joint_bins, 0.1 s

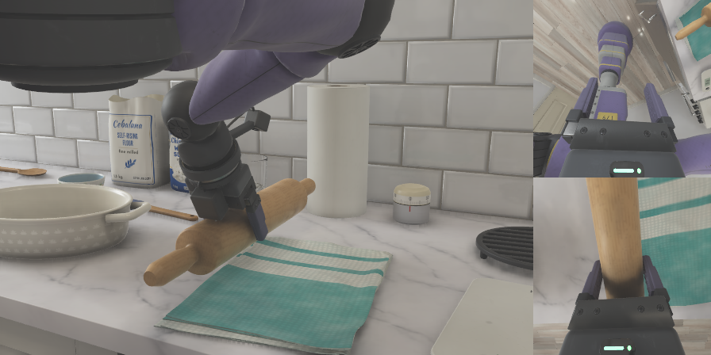R joints 100 58 -123 92 59 -60 -87, 429 -336 76, 36 -35 -86, -70 -71 0, 55. L joints 119 8 -84 96 117 -97 91, 273 -50 294, 0 0 -100, 0 -100 0, 68. Torso joints 455. Camera -220 -169 290, 93 -30 -22, -30 -95 -1

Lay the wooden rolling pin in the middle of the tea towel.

124 139 127 136 119 131 130 169 127 128 127 129 127 129 128 255 129
